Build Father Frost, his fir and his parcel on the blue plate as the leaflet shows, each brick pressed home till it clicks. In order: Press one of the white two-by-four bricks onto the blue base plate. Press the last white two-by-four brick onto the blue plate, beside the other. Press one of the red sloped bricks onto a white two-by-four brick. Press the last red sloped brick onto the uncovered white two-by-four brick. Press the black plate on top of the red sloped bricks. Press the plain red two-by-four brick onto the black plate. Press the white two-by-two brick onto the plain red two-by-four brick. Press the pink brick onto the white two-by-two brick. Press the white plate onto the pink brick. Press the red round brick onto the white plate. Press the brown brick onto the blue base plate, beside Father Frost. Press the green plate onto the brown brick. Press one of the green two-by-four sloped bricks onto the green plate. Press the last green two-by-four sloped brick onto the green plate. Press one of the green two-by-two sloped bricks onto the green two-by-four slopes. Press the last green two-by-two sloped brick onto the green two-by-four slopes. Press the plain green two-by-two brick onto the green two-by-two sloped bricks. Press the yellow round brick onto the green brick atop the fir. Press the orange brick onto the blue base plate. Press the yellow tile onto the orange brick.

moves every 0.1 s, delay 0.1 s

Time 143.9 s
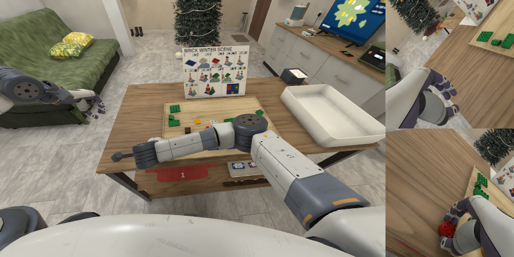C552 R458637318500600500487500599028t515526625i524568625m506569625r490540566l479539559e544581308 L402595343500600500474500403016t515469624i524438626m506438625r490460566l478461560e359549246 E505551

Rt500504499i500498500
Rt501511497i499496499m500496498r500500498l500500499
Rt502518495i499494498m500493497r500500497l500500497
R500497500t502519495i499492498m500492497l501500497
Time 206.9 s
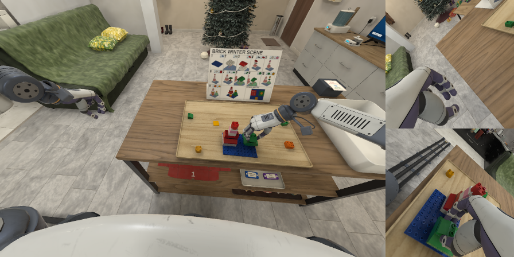C552 R570623332500600500400500509025t515528624i523568625m506568625r490543556l478542551e633559265 L402595343500600500474500403016t515469624i524438626m506438625r490460566l478461560e359549246 E505551

R500515500
R500518500
R501519500
hold
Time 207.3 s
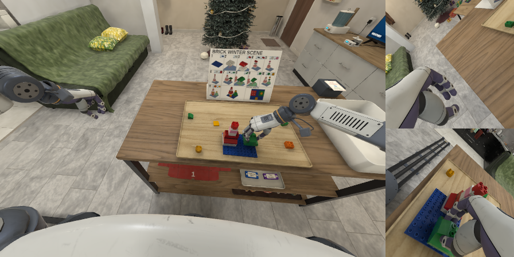C552 R570624333500600500400499509025t515527624i523567624m506567624r490543556l478542551e634560265 L403595343500600500474500403016t515469624i524438626m506438625r490460566l478461560e360549246 E505551

R501515500
R501510500
R501508500
R501508500
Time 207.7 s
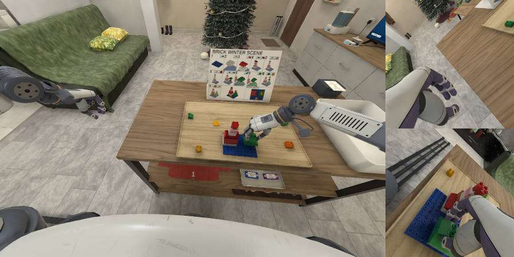C552 R570624333500600501400500509025t515527624i523567624m506567624r490543556l478542551e634560265 L403595343500600500474500403016t515469624i524438626m506438625r490460566l478461560e360549246 E505551

hold
hold
R501504500t502522493i499491498m500490497
R501501500t501500500i500499500m500499500
R501500500t500498500i500502500m500502500
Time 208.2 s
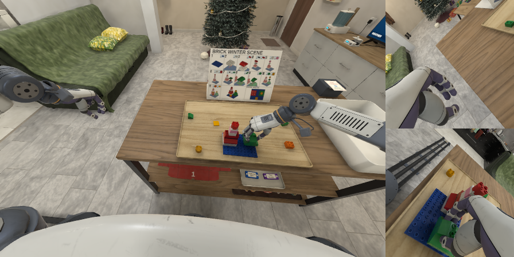C552 R570624332500600500400500509025t515527624i523567624m506567624r490543556l478542551e634560265 L402595343500600500474500403016t515469624i524438626m506438625r490460566l478461560e360549246 E505551

Rt500496500i500504500m500504500
Rt500493500i500506500m500505500r500499502l500499501
R500499500t500494500i500507500m500506500r500497503l501498505
R500493501t500497501i500503501m500502501r500498506l500499504
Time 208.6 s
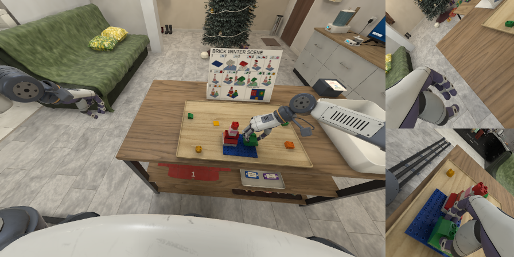C552 R570624332500600500400500509034t515522624i523572624m506571624r490543556l478541551e634560264 L402595343500600500474500403016t515469624i524438626m506438625r490460566l478461560e360549246 E505551

R499486502t500501501i501499501r500499504l501498504
R497479509500504500500l500499504e499490504
R494475517500508500500r500500502l501499504
R487478532500514500500r500500502l500501503
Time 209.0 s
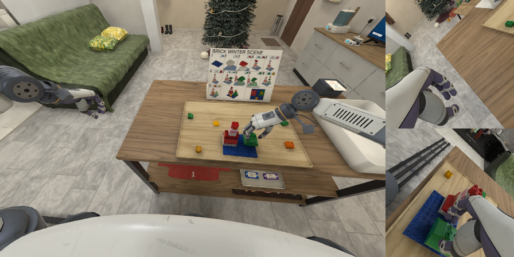C552 R570620333500600500400500510039t515520625i524574625m506573625r490540562l479539556e633558264 L402595343500600500474500403016t515469624i524438626m506438625r490460566l478461560e359549246 E505551

R481486543500519500500r500500502l500500502
R475496551500524500500r500500502l500500501
R471503552500526500500r500500502e477495536
R467507549501528500500r500500502
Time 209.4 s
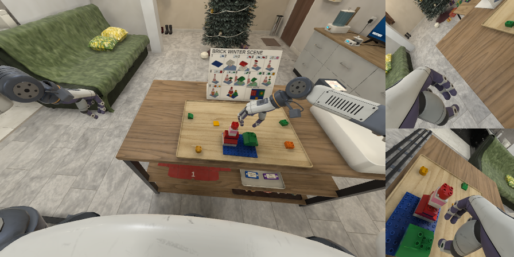C552 R563613348500600499405500533038t515520625i524573625m506573625r490540564l478539560e629556274 L402595343500600500474500403016t515469624i524438626m506438625r490460566l478461560e359549246 E505551

R463508547501529499500
R459509543501530500500
R454509539501530500500
R451509534501530500500e458487537
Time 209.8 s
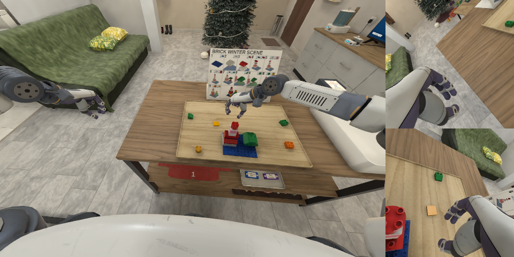C552 R550616366500600499424501565038t515520625i524573625m506573625r490540566l478539560e618554288 L402595343500600500474500403016t515469624i524438626m506438625r490460566l478461560e359549246 E505551

R447509529501530500500
R445509523501529500500
R443509519501529500500
R442509513501528499500e441503529
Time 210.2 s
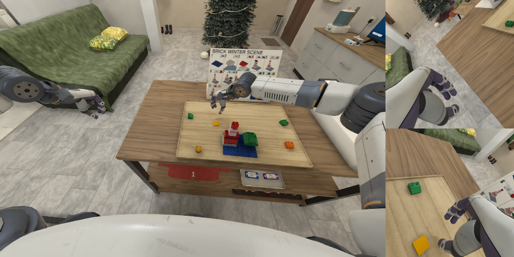C552 R531620377499600499454500589038t515520625i524573625m506573625r490540566l478539560e601550301 L402595343500600500474500403016t515469624i524438626m506438625r490460566l478461560e360549246 E505551

R441508509501528499500e436504526
R443510504501525499500e438506520
R449512502500522500500e441509514
R462512500500516500500
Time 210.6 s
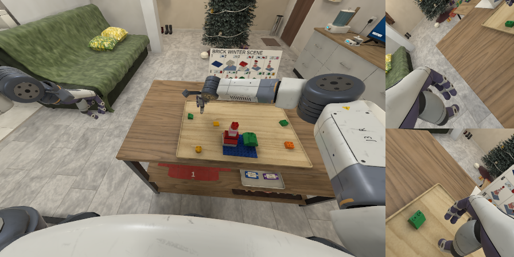C552 R509623381500600500488500599038t515520625i524573625m506573625r490540566l478539560e578552311 L402595343500600500474500403016t515469624i524438626m506438625r490460566l478461560e359549246 E505551

R475511499500511500500
R489508499
hold
R500500500
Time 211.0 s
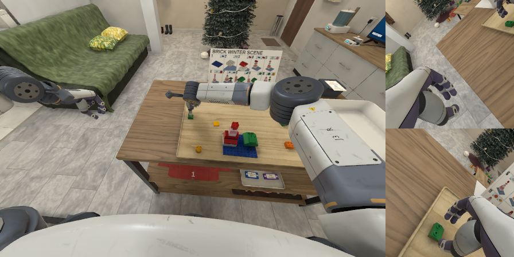C552 R498627381500600500504500600038t515520625i524573625m506573625r490540566l478539560e564555314 L403595343500600500474500403016t515469624i524438626m506438625r490460566l478461560e360549246 E505551

hold
hold
R499510500
R499520499
R499525499
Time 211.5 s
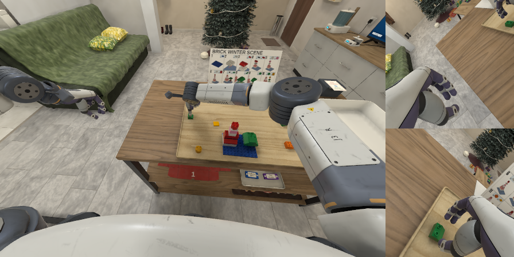C552 R497628381500600500505500600038t515520625i524573625m506573625r490540566l478539560e564556314 L402595343500600500474500403016t515469624i524438626m506438625r490460566l478461560e360549246 E505551

R500521500
R500512500
R500505500
hold
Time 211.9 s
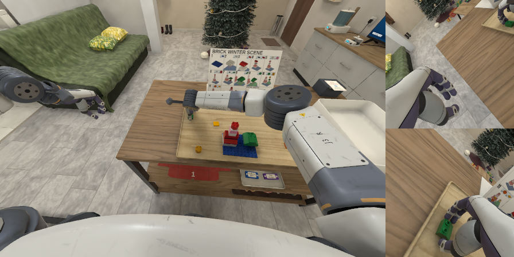C552 R497636381500600499505501600038t515520625i524573625m506573625r490540566l478539560e563561313 L402595343500600500474500403016t515469624i524438626m506438625r490460566l478461560e359549245 E505551

hold
R500501500t500506500i500495500m500495500
R500502500
Rt500506500i500494500m500495500
Ri500494500m500495500
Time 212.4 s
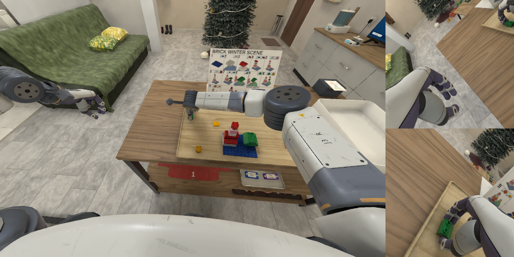C552 R497636381500600500505500600033t515523625i524571626m506571625r490540566l478539560e563561313 L402595343500600500474500403016t515469624i524438626m506438625r490460566l478461560e359549245 E505551

Rt501510498i499496499m500496499
Rt502526491i498488496m500489495r500500497l501501498
R500497499t505540482i497482493m499482492
R500492500t505542480i497479493m499481491r500500497l501500497
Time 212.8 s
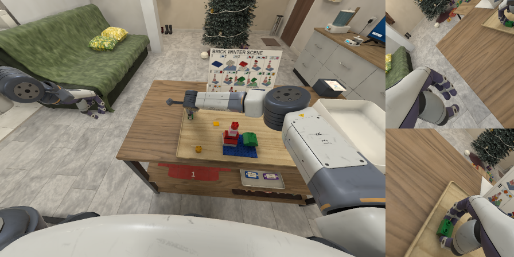C552 R497637381500600500505500600026t515527624i524568625m507568625r490540564l479539559e562561313 L402595343500600500474500403016t515469624i524438626m506438625r490460566l478461560e359549246 E505551

R500483500t505541480i497478492m499479491r500500497l500500497
R500479500i497477492e503486501
R500484500r500500497l500500498e501487501
R500493500r500500497l501501498e501493500
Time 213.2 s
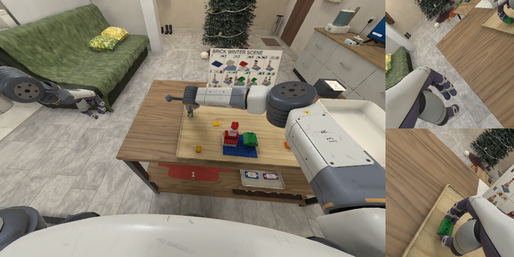C552 R497630381500600500505500600025t515528624i523568625m507568625r490540561l479540555e563558314 L402595343500600500474500403016t515469624i524438626m506438625r490460566l478461560e359549246 E505551

hold
Ri498477492r500501497l500501498
hold
R500496500
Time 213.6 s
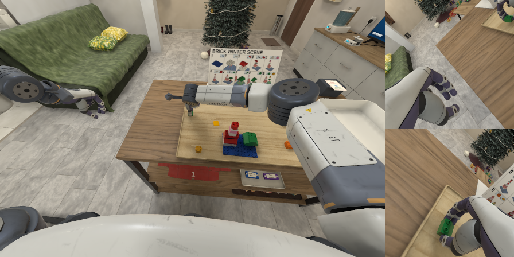C552 R497629381500600500505500600025t515528624i524568625m507568625r491541558l479541553e564556314 L402595343500600500474500403016t515469624i524438626m506438625r490460566l478461560e359549245 E505551

R500491500r499501499l500501498
R502483499500499500500
R506477497500497500500
R516477492500491500500m498478490r500502499
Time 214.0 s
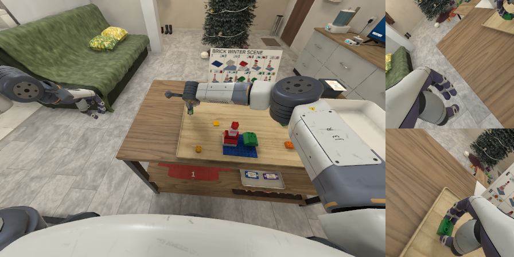C552 R497625381500600500504500600025t515528624i524568625m507568625r490542556l478542551e565555314 L402595343500600500474500403016t515469624i524438626m506438625r490460566l478461560e360549245 E505551

R528483485500484500500
R540489479500477500500e560485485
R547492475500473501500e566488479
R551492473500470500500e568488472
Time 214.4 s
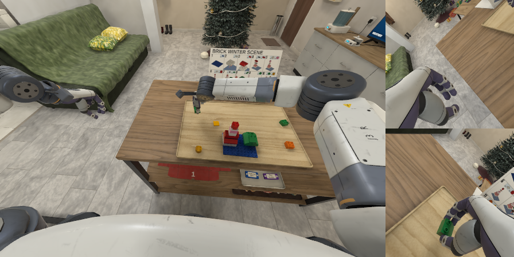C552 R508619375500600500482500598025t515528624i524568625m505568625r490543556l478542551e580549311 L402595343500600500474500403016t515469624i524438626m506438625r490460566l478461560e360549245 E505551

R552493472499470500500e564493468
R552493472499470500500e558494465
R551493472499470501500e551496464
R550493473500470501500
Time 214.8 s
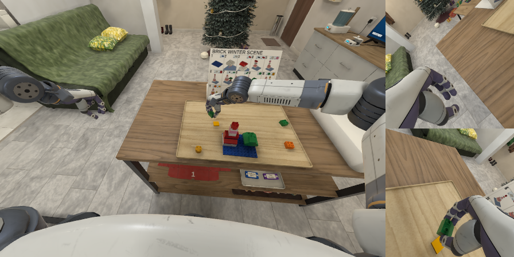C552 R528616364500600500445500584025t515528624i524568625m505568625r490543556l478542551e604546299 L402595343500600500474500403016t515469624i524438626m506438625r490460566l478461560e359549245 E505551

R551492473500470500500
R552492473499470500500
R552493472499469500500
R551495473499469500500
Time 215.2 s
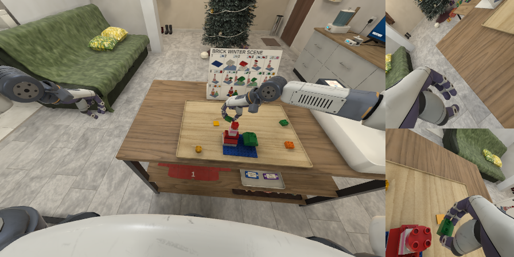C552 R545613355500600501420500560025t515528624i524568625m505568625r490543556l478542551e621548284 L402595343500600500474500403016t515469624i524438626m506438625r490460566l478461560e359549246 E505551

R550498473499470500500
R545505476499473500500e514509479
R539515479499477500500e510508483
R528521485499483500500
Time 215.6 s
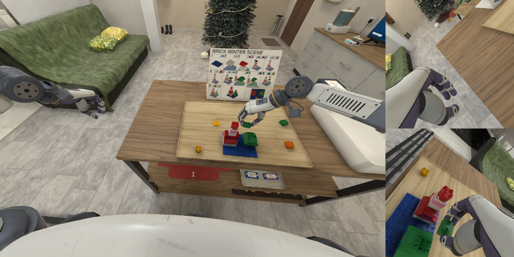C552 R565613344500600501403500522025t515528624i524568625m505568625r490543556l478542551e629553273 L402595343500600500474500403016t515469624i524438626m506438625r490460566l478461560e359549246 E505551

R516523491499490500500
R506517497t504540481
hold
R500503500
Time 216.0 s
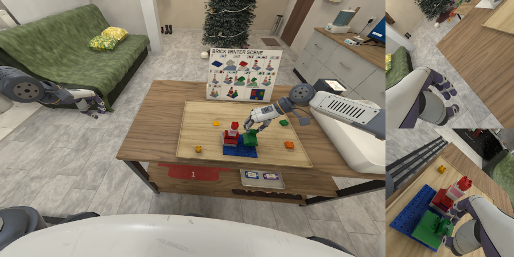C552 R571620341500600500401500510025t515528624i524568625m505568625r490543556l478542551e631556270 L402595343500600500474500403016t515469624i524438626m506438625r490460566l478461560e359549245 E505551

hold
hold
R499502498
R499503496
R500506495
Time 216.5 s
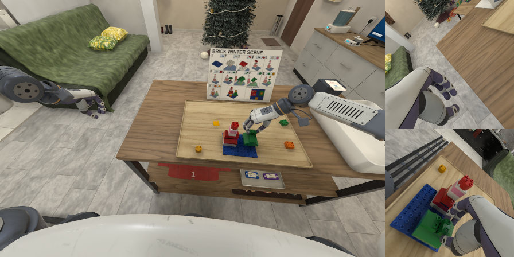C552 R571621340500600500401500510025t514528624i524568625m505568625r490543556l478542551e631557270 L402595343500600500474500403016t515469624i524438626m506438625r490460566l478461560e359549245 E505551

R501506495
R500505499
R498503502
R497503503
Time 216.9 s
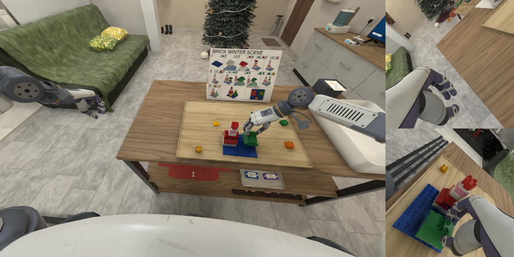C552 R571623339500600500401500510025t514528624i524568625m505568625r490543556l478542551e631557269 L402595343500600500474500403016t515469624i524438626m506438625r490460566l478461560e360549246 E505551

R497503502
R500501499
R502501497
R503501498
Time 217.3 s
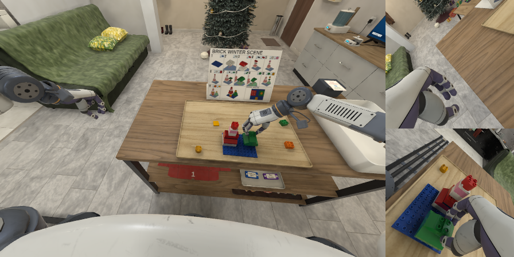C552 R571623339500600500401500510025t514528624i524567625m505568625r490543556l478542551e631557270 L402595343500600500474500403016t515469624i524438626m506438625r490460566l478461560e359549246 E505551

R504501500
R501501502
R497502503
R497502502
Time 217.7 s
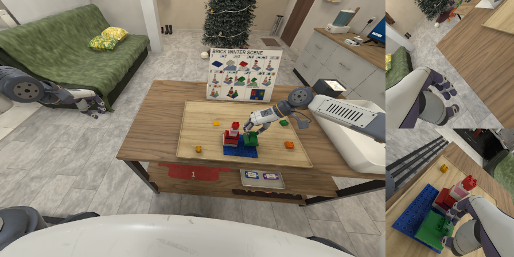C552 R571623339500600500401500510025t514527624i524567625m505567625r490543556l478542551e631558270 L402595343500600500474500403016t515469624i524438626m506438625r490460566l478461560e360549246 E505551

R499504500
R500508500
R500514500
R500518500
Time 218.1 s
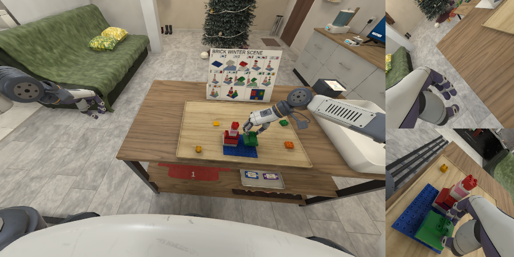C552 R571624340500600500401500511025t514527624i524567625m505567625r490543556l478542551e631558270 L402595343500600500474500403016t515469624i524438626m506438625r490460566l478461560e360549246 E505551

R500519500t506542480m500480492
R500519500
R500518500
R500514500498500500500e499500502
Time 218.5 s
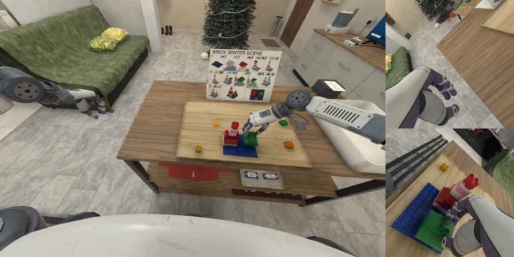C552 R571625341500600502401500511025t514526624i524566625m505566624r490543556l478542551e631559271 L403595343500600501474501403016t515469624i524438626m506438625r490460566l478461560e360549247 E505551

R501509500
hold
R500509500
hold
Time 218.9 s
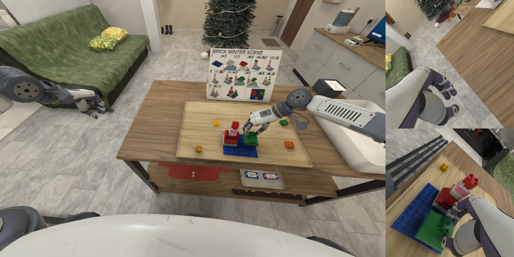C552 R571624340500600501401500511025t514526624i524566625m505566624r490543556l478542551e631557270 L402595343500600500474500403016t515469624i524438626m506438625r490460566l478461560e360549246 E505551

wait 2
R500505500t503523493i499490498m500490497
R500501500t499500500i500499500m500499500
R500501500t500498500i500502500m500502500
R500501500t500496500i500504500m500504500
Rt500494500i500507500m500507500r500499502l500499501
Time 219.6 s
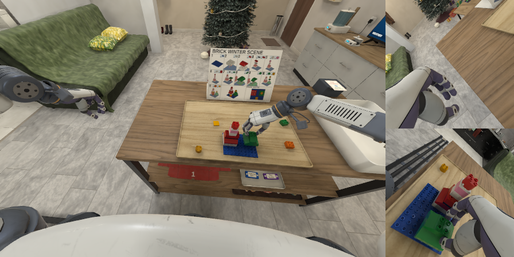C552 R571624339500600500401500511029t514524625i524567625m505567625r490543556l478542551e631557270 L402595343500600500474500403016t515469624i524438626m506438625r490460566l478461560e360549245 E505551

R500498500t501495500i500507500m500506500r500496504l500498505
R500493500t501498500i500502500m501502500r500499505l500499504
R501487500r500499503l501498504
R504479502500502500500t500501500r500501504l501499504
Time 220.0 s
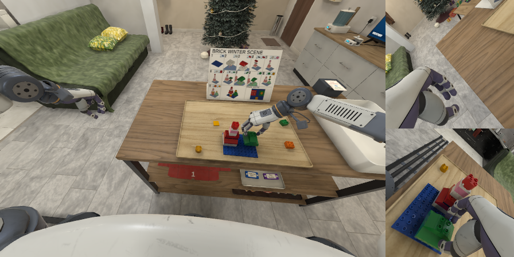C552 R571623339500600500401500511040t515519624i524575625m506574625r490541560l478540554e631557270 L402594343500600500474500403016t515469624i524438626m506438625r490460566l478461560e359549246 E505551

R508475504500506500500t500501500l501499504
R520481510500513500500r500501503
R532493515500519500500r500500502
R543502521500525500500l500500501e507497486
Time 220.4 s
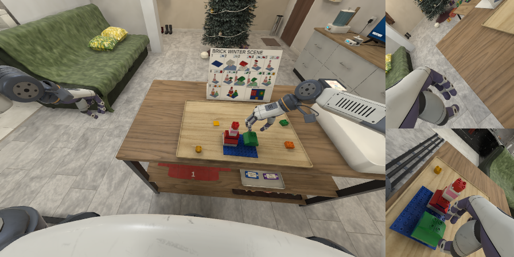C552 R573616340500600500401500516038t515520624i524573625m506573625r490541563l479539558e632554267 L402595343500600500474500403016t515469624i524438626m506438625r490460566l478461560e360549246 E505551

R549507523500529500500e506497487
R551508525500531500500r500499501
R551508525500531500500
R550509525500531499500
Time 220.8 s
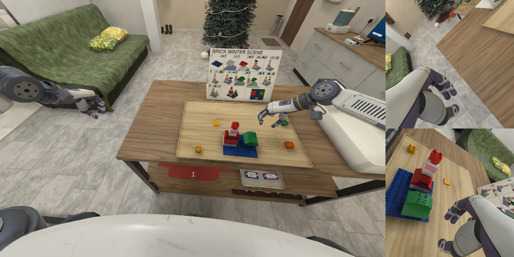C552 R592617349499600500414500552038t515520624i524573625m506573625r490541565l479539559e635554262 L402595343500600500474500403016t515469624i524438626m506438625r490460566l478461560e359549245 E505551

R551509525500531499500
R551508525500531499500
R551508525501531499500e498498506
R546509523501528499500e497497507
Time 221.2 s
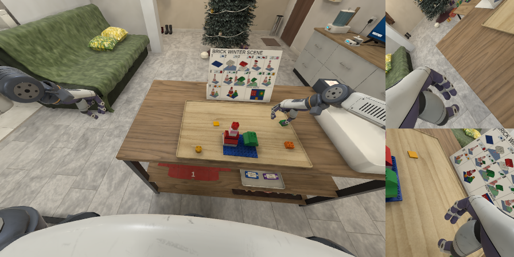C552 R611620359499600499442500582038t515520624i524573625m506573625r490540566l479539560e635555262 L402595343500600500474500403016t515469624i524438626m506438625r490460566l478461560e359549245 E505551

R541511521501525499500
R530513515500518500500
R520511510500513500500
R509508505
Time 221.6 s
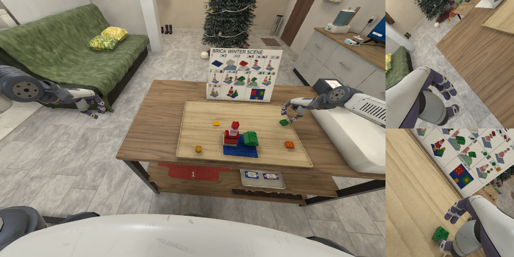C552 R627623366499600500472500596038t515520624i524573625m506573625r490540566l479539560e633554265 L402594343500600500474500403016t515469624i524438626m506438625r490460566l478461560e360549245 E505551

hold
R500501500
hold
hold
R499510500
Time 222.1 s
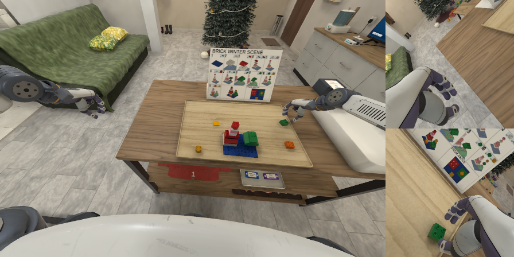C552 R630626368500600500478500597038t515520624i524573625m506573625r490540566l479539560e633555266 L402594343500600500474500403016t515469624i524438626m506438625r490460566l478461560e360549246 E505551

R499520499
R499524499500501500500
R500520500
R500512500
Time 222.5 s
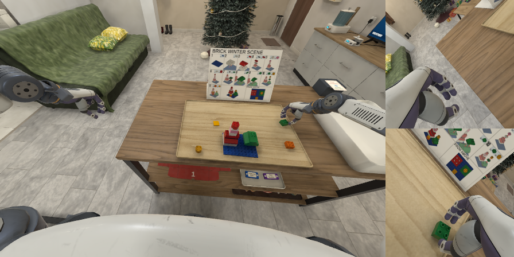C552 R629630367500600500478500597038t515520624i524573625m506573625r490540566l479539560e632558267 L402594343500600500474500403016t515469624i524438626m506438625r490460566l478461560e360549246 E505551

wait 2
R500500500
hold
R500501500t500505500i500496500m500496500
R500502500
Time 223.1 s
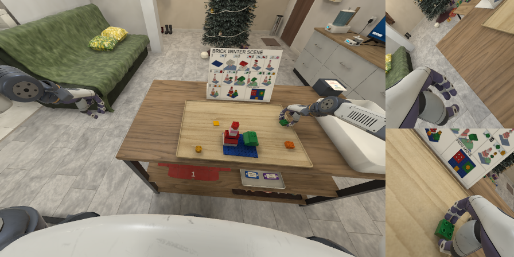C552 R629634367500600500478500598038t515520624i524573625m506573625r490540566l479539560e632559268 L402594343500600500474500403016t515469624i524438626m506438625r490460566l478461560e359549246 E505551

Rt500505500i500496500m500496500
Rt500505500i500496500m500496500
Rt500499500i500496500m500496500
Rt501508498i500497499m500497499
R500499500t502524492i499490497m499490496r500500498l500501498
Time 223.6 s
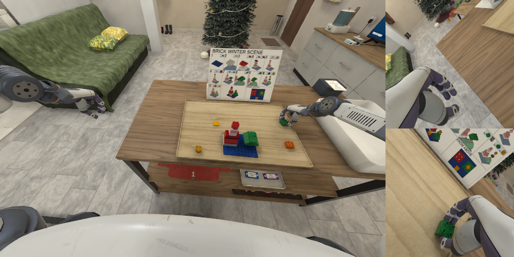C552 R629635368500600500478500598029t515524625i524568625m506568625r490540566l479539560e632559268 L402594343500600500474500403016t515469624i524438626m506438625r490460566l478461560e360549246 E505551

R500495500t504539484i498484495m499484493r500500497l501500497
R500488500t505541481i497481493m499482491l501500497
R500480500t505540481i497479493m499480491r500500497l501501497
R500481500t505540482r500500497l501500497e502489497
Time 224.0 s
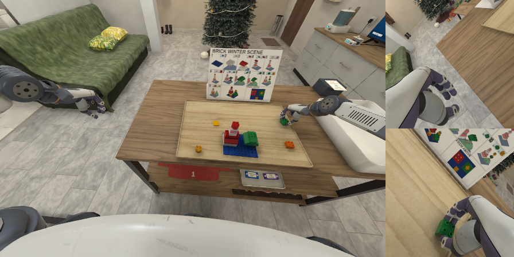C552 R629634367500600500478500598025t515527624i524568625m506568625r490540563l479539557e632558267 L402594343500600500474500403016t515469624i524438626m506438625r490460566l478461560e359549245 E505551

R500488500l500500498
Rr500500497l500500498
hold
hold
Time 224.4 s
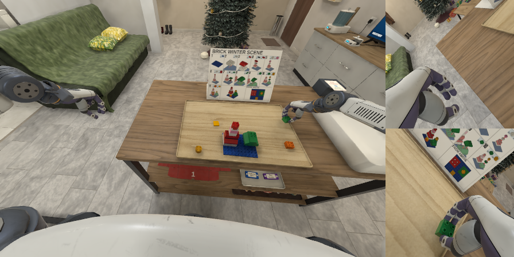C552 R629628368500600500478500598025t515527624i523568625m505567625r491540560l479539554e633556267 L402595343500600500474500403016t515469624i524438626m506438625r490460566l478461560e360549246 E505551

R500493500t504540481r499501498l500501498
R500485500
R499472500
R496465498r500501499l500501499
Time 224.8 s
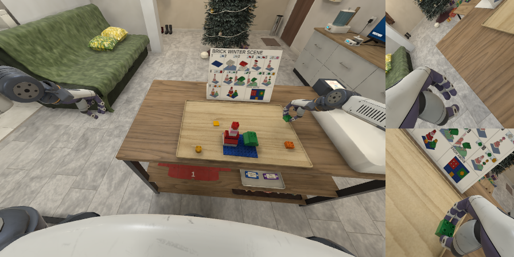C552 R629625367500600500478500598025t515527624i523568625m505567625r490541557l479541552e633555266 L402595343500600500474500403016t515469624i524438626m506438625r490460566l478461560e359549245 E505551

R486469493500502500500
R474479486500504500500
R462488479500506500500r500502499
R452491474500507500500e507488480
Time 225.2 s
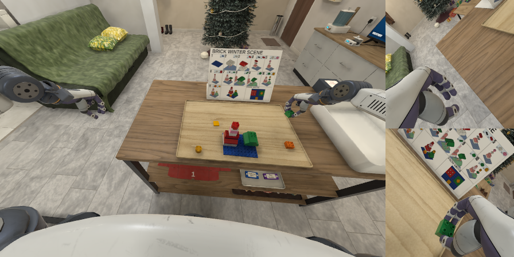C552 R623614364500600500482500598025t515527624i523568625m505567625r490542556l478541551e635551262 L402595343500600500474500403016t515469624i524438626m506438625r490460566l478461560e359549245 E505551

R447493471500507500500
R445493470500508500500
R445493470499508500500
R445493471499508501500
